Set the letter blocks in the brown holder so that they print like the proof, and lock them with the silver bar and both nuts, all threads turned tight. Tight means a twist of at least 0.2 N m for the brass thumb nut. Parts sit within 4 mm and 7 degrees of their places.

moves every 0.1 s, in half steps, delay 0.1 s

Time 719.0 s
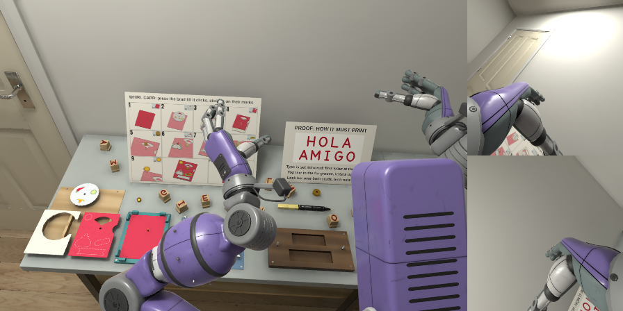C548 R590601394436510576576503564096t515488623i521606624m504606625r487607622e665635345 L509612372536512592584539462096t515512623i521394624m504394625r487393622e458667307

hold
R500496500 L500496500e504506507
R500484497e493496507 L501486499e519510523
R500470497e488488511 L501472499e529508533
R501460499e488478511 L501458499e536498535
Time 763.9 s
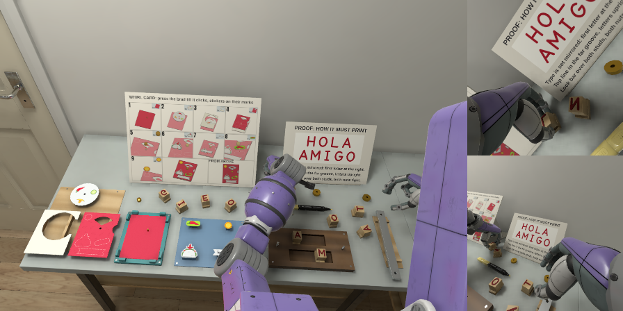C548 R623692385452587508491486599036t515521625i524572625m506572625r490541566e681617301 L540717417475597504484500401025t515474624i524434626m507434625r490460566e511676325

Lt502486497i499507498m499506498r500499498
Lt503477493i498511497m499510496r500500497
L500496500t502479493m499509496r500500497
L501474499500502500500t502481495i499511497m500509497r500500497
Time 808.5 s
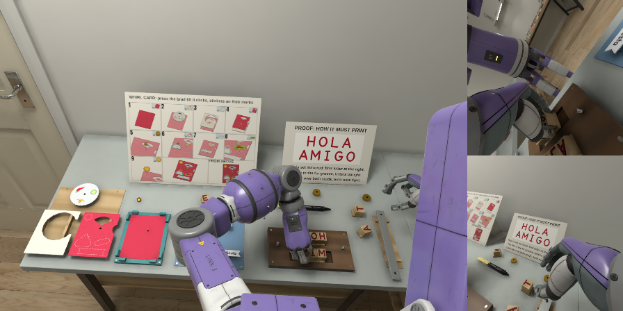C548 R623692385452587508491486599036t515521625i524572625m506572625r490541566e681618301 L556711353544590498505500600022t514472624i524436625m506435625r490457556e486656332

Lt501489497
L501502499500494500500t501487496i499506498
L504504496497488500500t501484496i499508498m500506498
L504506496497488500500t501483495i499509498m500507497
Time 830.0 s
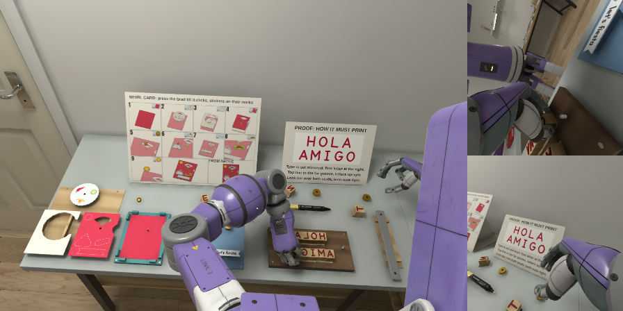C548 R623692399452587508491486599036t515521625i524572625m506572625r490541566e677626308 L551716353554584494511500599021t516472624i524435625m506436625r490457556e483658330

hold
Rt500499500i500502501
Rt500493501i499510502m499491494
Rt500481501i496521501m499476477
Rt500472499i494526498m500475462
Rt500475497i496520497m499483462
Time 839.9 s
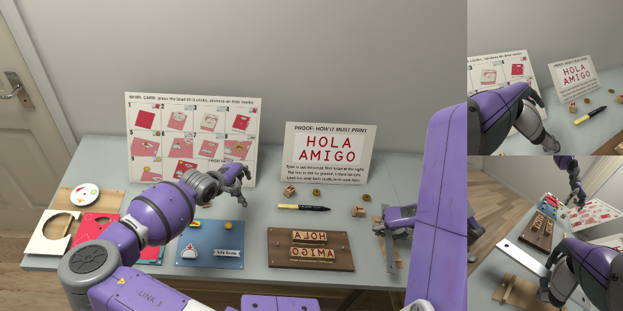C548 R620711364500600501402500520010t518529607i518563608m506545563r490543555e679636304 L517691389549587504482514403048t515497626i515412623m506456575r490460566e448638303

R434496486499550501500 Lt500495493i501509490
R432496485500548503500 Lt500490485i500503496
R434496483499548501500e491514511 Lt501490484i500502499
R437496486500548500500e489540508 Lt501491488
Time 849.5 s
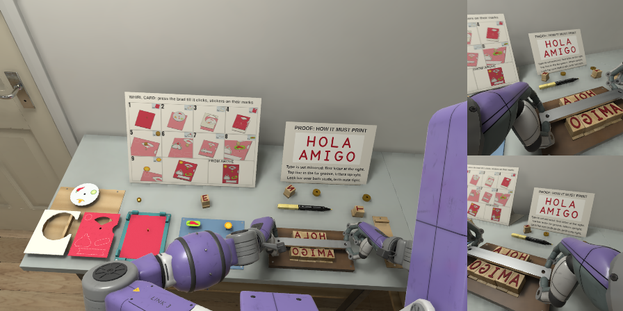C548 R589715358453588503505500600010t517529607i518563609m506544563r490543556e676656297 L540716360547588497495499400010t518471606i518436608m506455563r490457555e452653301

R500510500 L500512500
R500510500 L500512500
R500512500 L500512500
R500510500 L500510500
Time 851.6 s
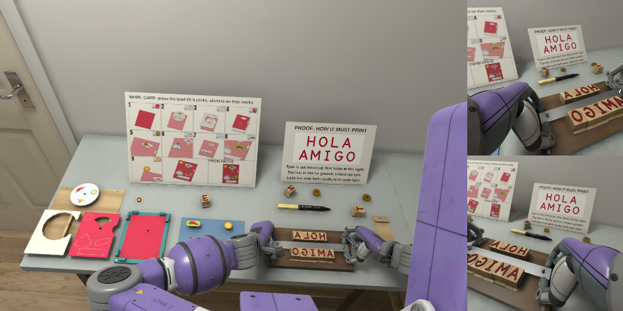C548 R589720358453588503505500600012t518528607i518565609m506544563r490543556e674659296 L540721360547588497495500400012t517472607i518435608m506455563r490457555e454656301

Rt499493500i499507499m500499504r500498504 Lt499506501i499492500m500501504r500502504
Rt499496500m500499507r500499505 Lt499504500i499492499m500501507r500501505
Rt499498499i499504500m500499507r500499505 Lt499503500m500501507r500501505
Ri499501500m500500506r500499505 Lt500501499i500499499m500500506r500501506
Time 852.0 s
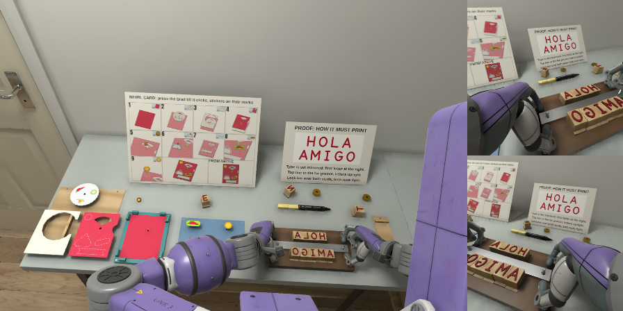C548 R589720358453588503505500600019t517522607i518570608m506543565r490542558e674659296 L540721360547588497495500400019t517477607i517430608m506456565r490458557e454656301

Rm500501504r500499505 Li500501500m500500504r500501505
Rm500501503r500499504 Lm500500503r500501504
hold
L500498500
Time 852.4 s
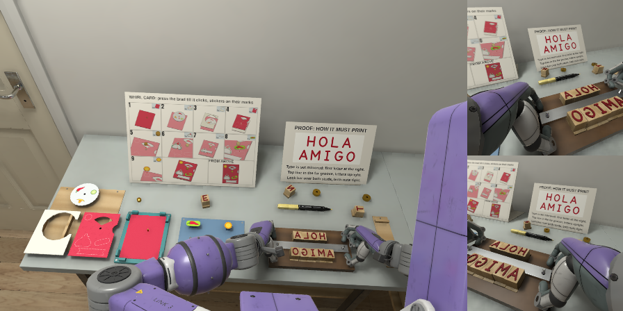C548 R589720358453588503505500600021t517522606i517572608m506544574r490540566e674659296 L540721360547588497495499400022t517478606i517427607m506457574r490460565e454656301

R501488499t499495501i499505500 L500488500t499506501i499494500
R503470500t499492502i499507501 L497472500t499507502i499493502
R508454500 L492454500t499506502
R518446499t500497501 L482444501
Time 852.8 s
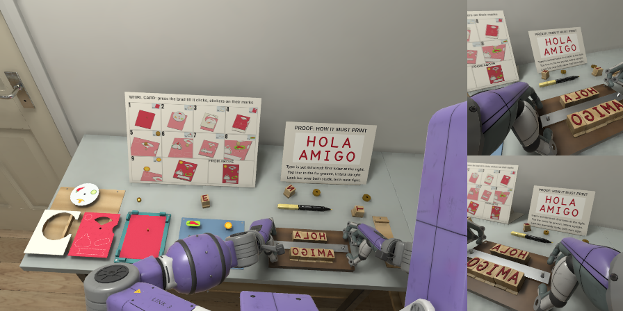C548 R590716358453588503505500600030t516516608i516577608m506544574r490540566e675658296 L540717360547588497495499400030t516484608i516422609m506457574r490460566e453655301

R523446498 L477446502
R520452498 L479452501
R513468499 L486468500
R507484502 L493486501
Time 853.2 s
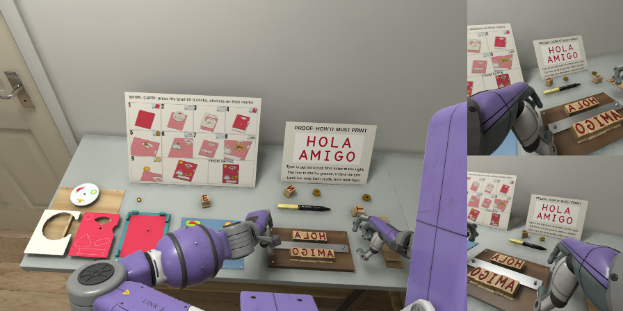C548 R594706358454589503505500600032t516514608i516579609m506544574r490540566e679651294 L536707360547588497495500400032t516486608i516421609m506457574r490460566e449648299

hold
hold
L500500500
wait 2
Lt500500501i500499502
Lt501504507i499494509
Lt501513514i499484514
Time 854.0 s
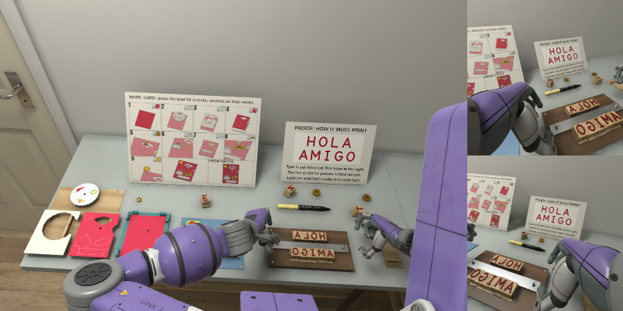C548 R594705358454588503505500600032t516514608i516579609m506544574r490540566e680650294 L535706361547588497495499400033t516486609i516419611m506457574r490460566e448646298

Lt501521513i500480511
Lt497521507i501485505
Lt501513501
Lt499506500i500496500
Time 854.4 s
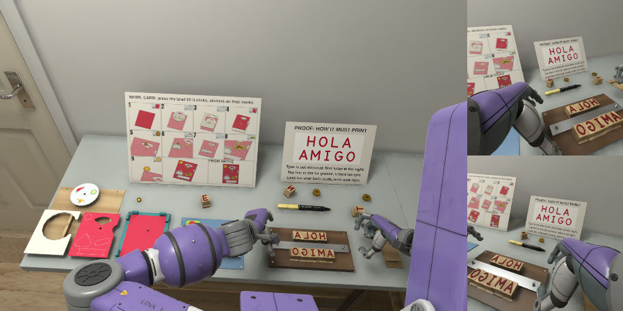C548 R594705358454588503505500600032t516514608i516579609m506544574r490540566e680650294 L535706361547588497495499400067t515509624i515397624m506457574r490460566e448646298

hold
hold
Rt500500501i500501502
Rt501496507i499507509
Rt501487514i499516515
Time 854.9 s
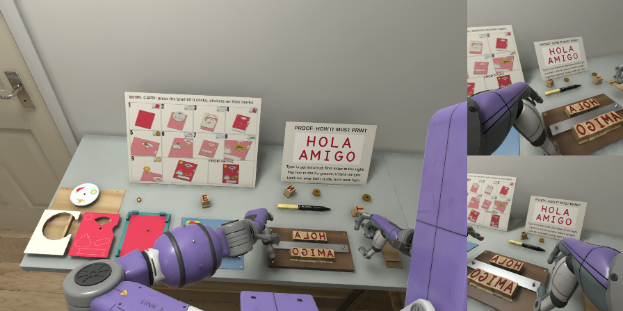C548 R594705358453588503505500600033t516514609i515580610m506544574r490540566e680650294 L535706361547588497495499400071t515512623i515396624m506457574r490460566e448646298

Rt500479513i500520512
Rt497479506i501515505
Rt501487501
Rt499494499i500504499
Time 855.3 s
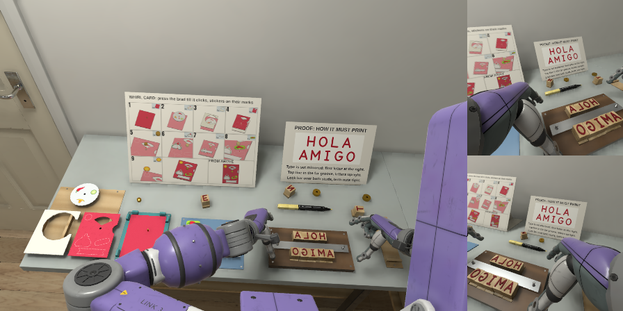C548 R594705358454588503505500600067t515491623i515603624m506544574r490540566e680650294 L535706361547588497495499400071t515512623i515396624m506457574r490460566e448646298

Rt500498500
hold
hold
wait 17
R505480509499496499500t500502501i500494502 L500488500t500499501i500502501
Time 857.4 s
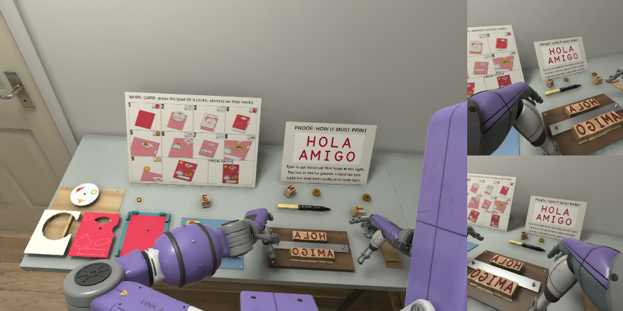C548 R594705358454588503505500600072t515488623i515606623m506544574r490540566e680650294 L535706361547588497495499400071t515512623i515396624m506457574r490460566e448646298

R514464523500492494500t500507501i500486502 L500482500t500493501i500507501
R533476552502484484500t500511501i500483501e500462525 L500494500t500488501i500512501
R547502577500474475500t500514501i500488500 L501514499t500486501i500513500
R559516599502468470500i500490500 L500516500i500511500
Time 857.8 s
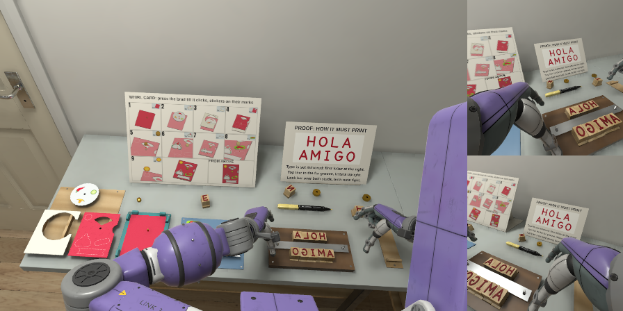C548 R599701365460592499497499600056t515495624i515589625m506544574r490540566e680645296 L535704360547588497495500400058t515504624i515406626m506457574r490460566e448645298

R563522606503466469500i500488500 Li500512500
R565524604508466468500t499503498i500488500 L500500500t500497498i500512500
R562524602511464468500t500508499i500494500 Lt500492500i500510500
R559522593510468470500t500511500i500495500 Lt500488500i500505500
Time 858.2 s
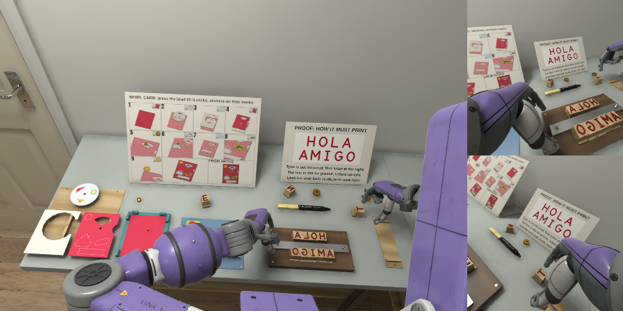C548 R611705384480598495475500597041t515505625i515577625m506544574r490540566e675641307 L535706360547588497495499400043t516496624i515420626m506457574r490460566e448646298

R552522583509472475500t500512500 Lt500488500i500503500
R539526557507480482500t500511500i500497500 Lt500501500i500502500
R522530532506488489500t500502500i500495499 Lt500498500i501507499m500500499r500500499
R511520512t500499500i500499500 Lt500497500i499500500m500500501r500500501
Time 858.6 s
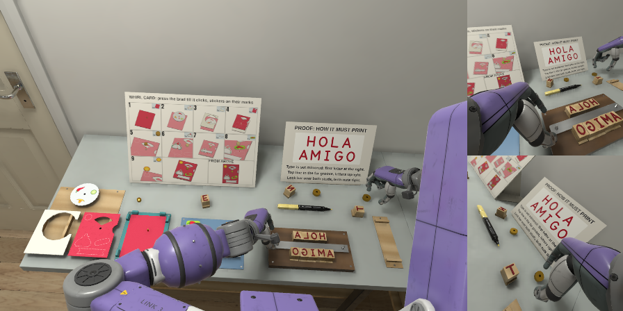C548 R623711401498600498456500590024t515519624i515572625m506544574r490540566e667642316 L535706360547588497495499400030t516486625i515426625m506457574r490460566e448646298

R504508504t500499500i500499500 Li499498500m500500501r500500501
Rt500507499i500495499m500500499r500500499 Li500501500m500500501
Rt500502500i500501500m500500501r500500501 Lt499498500i500499500
R499500499t500503500i500499500m500500501r500500501
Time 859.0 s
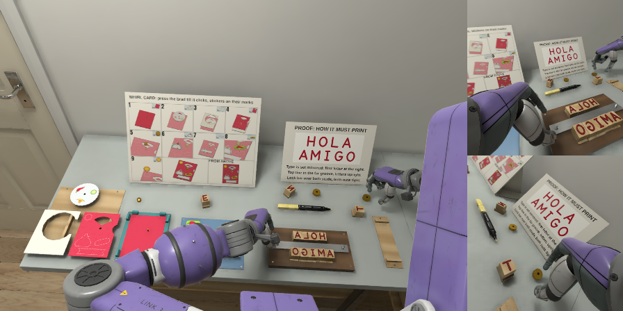C548 R624713403499600500455500589020t515521624i515569625m506544573r490540566e666643317 L535706360547588497495499400025t516482625i515428625m506457575r490460566e448646298

Rt500500501i500503501
Rt500501500
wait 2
R496512510e488500511
R490524518501502499500
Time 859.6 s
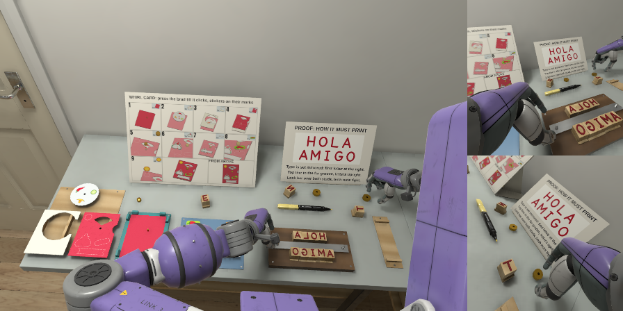C548 R623713402499600500455500589020t515522624i515572626m506544574r490540567e666643317 L535706360547588497495499400025t515481625i515426625m506457575r490460566e448646298

R485530520
R491528514t500502500i500496500
R496526507t500505500i500494500
R500524503i500494500
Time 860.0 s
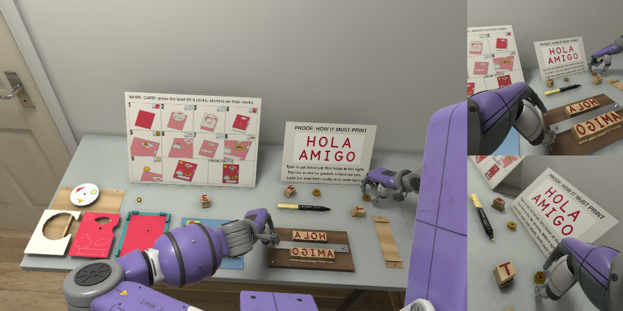C548 R621718406500600500455500590020t515523624i515571626m506544574r490540567e661645320 L535706360547588497495499400025t515481625i515426625m506457575r490460566e448646298

R500514500t500504500i500494500
Rt500504500
R500502500t499500500i500497499r500500499
Rt500507498i501491497m500500498r500500498
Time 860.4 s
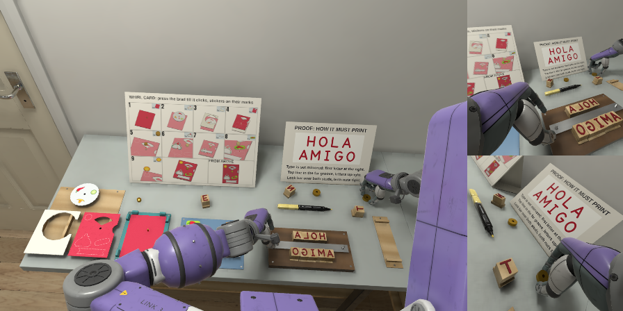C548 R621721406500600500455500590012t515527624i515565626m506544574r490540567e660647321 L535706360547588497495500400025t515481625i515426625m506457575r490460566e448646298

Rt501514496i502484495m500500497r500500497
Rt502519494i503482494m500500497r500500497
R500496500t502519494i503482494m500500497r500500497 L501496501t500498500i500502500
R500474497500492500500t502520494i503481493m500500497r500500497 L507478507501504501500t500495499i500504499m500500499r500500499
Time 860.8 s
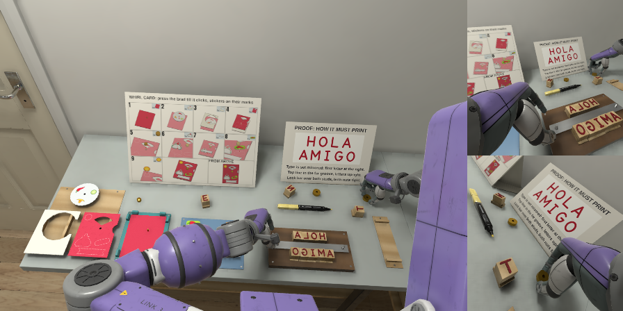C548 R621721406500600500455500590010t515528624i515563625m506544572r490540564e660647321 L535706360547588497495499400025t515481625i515426625m506457575r490460566e448646298

R500452492500482500500m500500497r500500497 L515464519501512504500t500498500i500502500r500500499
R502452482500462500500t502519494m500500497r500500497 L539474543501526513500t500496500i500504500e530492560
R501470472500442500500 L560498568502540520500t500501500i500500501m500500501r500500501e556500593
R503478466499424499500t502518495i503482494m500500497r500501497 L578510586507552524500r500500501
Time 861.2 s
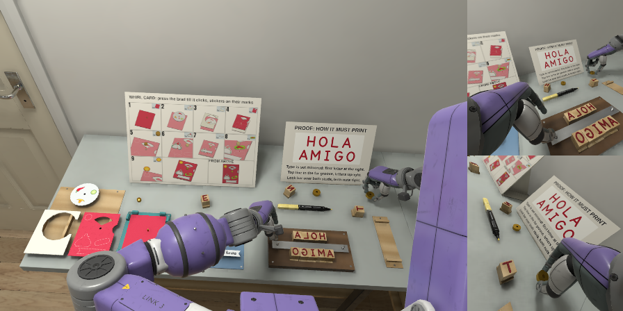C548 R621715405500600500447500585010t515528624i515563625m507544569r490540560e663645320 L537701363545589495489500401020t515478624i515428625m506457574r490460566e451645304

R504476460497414500500 L586516592509558524500
R502472456499408501500t502517495i503483494m500500497 L589516595515560524500
R502476456499408501500m500500497r500501499 L586518592517558523500
R501474458499408501500t502516496i503484495m500501498e463488533 L586518592518558522500
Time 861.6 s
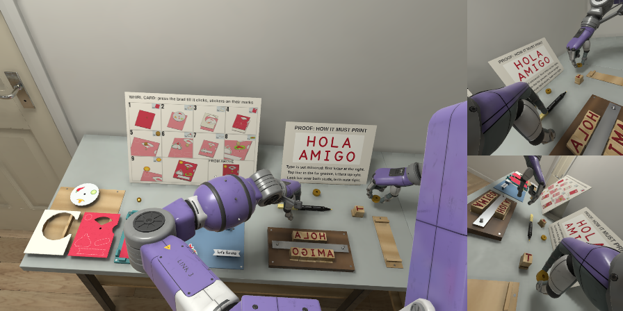C548 R622709396501600500407500538010t515528624i515563625m507544565r490541557e662646320 L555704383523596486449500414021t515478624i515428626m506457575r490460566e470645327

R501474458499410501500t501515496r500501499e460482536 L586520589519558520500
R502478465499422499500i502485495r500501499e464482532 L575520581522552517500
R501482469499434499500e467486526 L567518569521546513500
R500488477499454499500t502514496i502486495 L542524546514530509500
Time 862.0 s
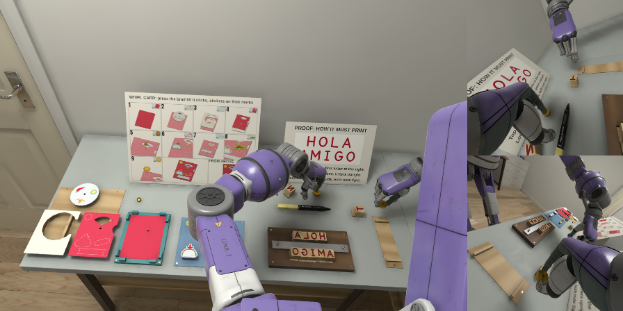C548 R622704389499600501401499483011t515528624i516563625m507545563r490542556e655643326 L570707400506599491422499438021t515478624i515428626m506457575r490460566e498646340

R500490483499468499500i502486496 L525528526510518504500
R502496490499484499500 L507524510
hold
R500500500
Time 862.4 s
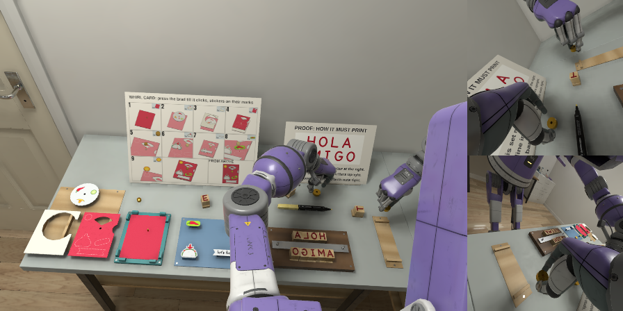C548 R623702384500600501412500453011t516528624i515563626m507545563r490543556e652642328 L578712408500600500411500455021t515478624i515428626m506457575r490460566e513648342

R500500500497500500500
Rt501513497i502487496
Rt500512497
hold
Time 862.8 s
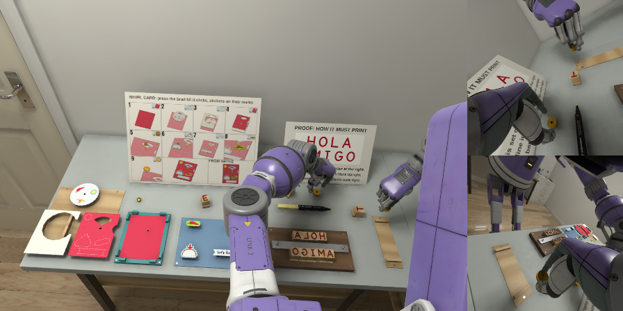C548 R623702384500600500412500453011t516528624i515563626m507545563r490543556e651642329 L578712409500600500411500455021t515478624i515428626m506457575r490460566e513649342

hold
Ri502488496 L504512504500492500500
Rt501511497 L508526511500484500500
L510532510500482500500
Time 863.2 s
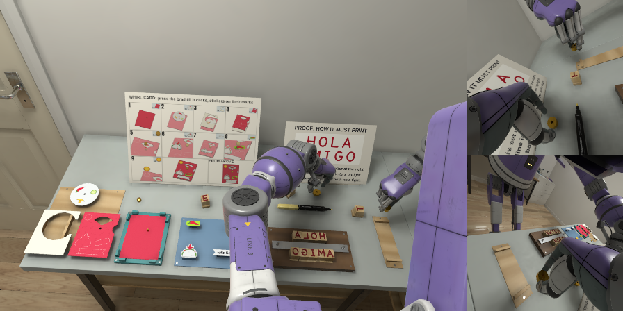C548 R623702384500600499412500453011t515528624i515563626m507545563r490543556e651642329 L578713409500600500412500453021t515478624i515428626m506457575r490460566e513649342

Rt502513496i502487496 L507530507500486500500t500498500i500505499
Rt502515496i502486496 L504526504t500495500i500507499
Rt502516495i502485495 L501524501i500506500
Ri502484495 L500514500t500496500i500504500
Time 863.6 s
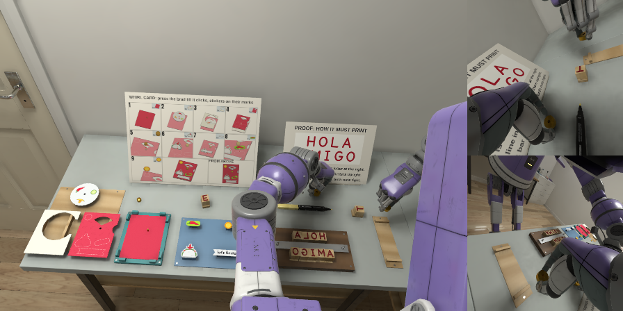C548 R623702384500600499412500453011t515528624i516563625m507545563r490543556e651642329 L579719410500600500417500445019t515477624i515431625m506457575r490460566e518652341

Lt500496500i500504500
hold
Lt500497499i500505499m500500499r500500499
Lt501490497i502512496m500500497r500500497
L500502500t502482494i503519493
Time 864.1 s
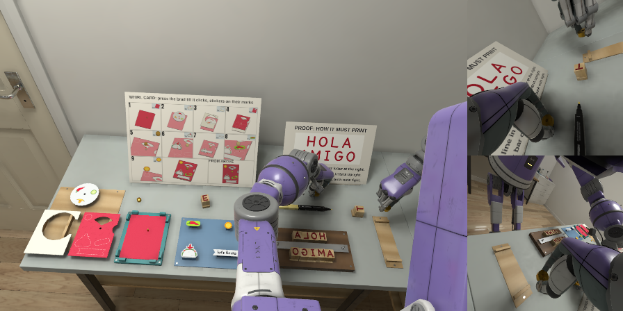C548 R623702384500600499412500453011t516529624i515563625m507545563r490543556e651642329 L580721410500600500417500445012t515473624i515435626m506457574r490460566e518653340

Lt502481494m500500497r500500497
Rt501514496i503484495 Li503518494m500500497r500500497
L497486497500496500500m500500497r500500497
L493460493500492500500m500500497r500500497
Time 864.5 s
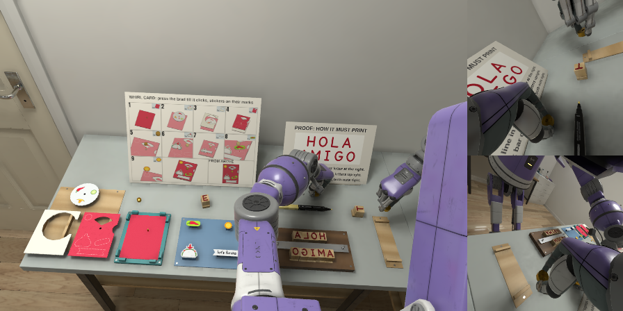C548 R623702384500600499412500453011t515529624i515563626m507545563r490543556e651642329 L580721410500600500417500445010t515472624i515437625m507457570r490460562e518653340

R496490499501498499500 L483450480500482500500m500500497r500499497
R493472496501494499500 L471464461499466501500
R489462491500490500500 L461482446497456500500m500500497r500499498
R476476481500480500500 L455488435499446499500
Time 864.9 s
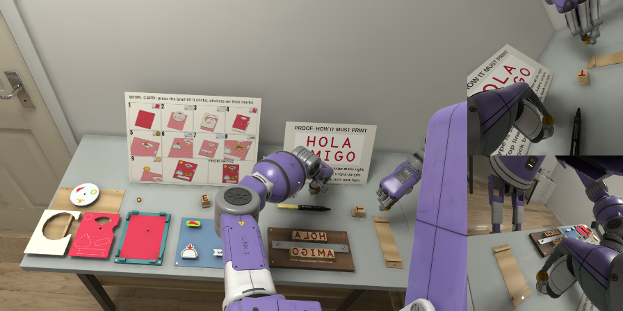C548 R622699384500600500413500451011t515529624i516563626m507545563r490543556e652641329 L576714406499600500425499434010t515471624i516437625m507457567r490459558e505647341

R464496471500468500500 L449490427499438499500m500500497r500499498
R451512461500456500500 L444488421500432500500
R432520446500440500500e479508509 L434486411500422500500
R416530436500426500500e467512515 L425484402500412500500m500498499r500499499
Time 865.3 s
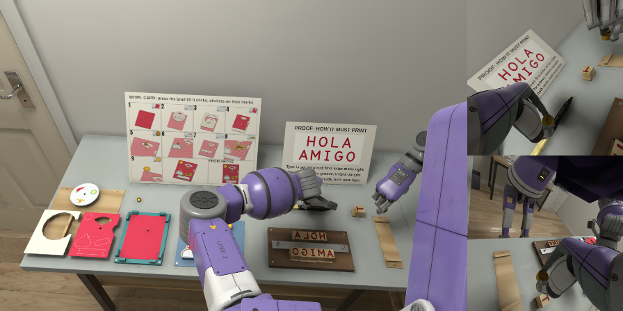C548 R615697379500600500425500434011t515529624i516563626m507545563r490543556e651641329 L565711392500600500459500409010t515471624i516437625m507457564r490458556e489647337

R412532432500422500500e459516518 L424484401500410500500
R416532433499426499500e453518517 L428488402497414500500
R428524442500436500500e454514516 L437488414497424500500
R441526454499448501500e457514513 L446496427497436503500
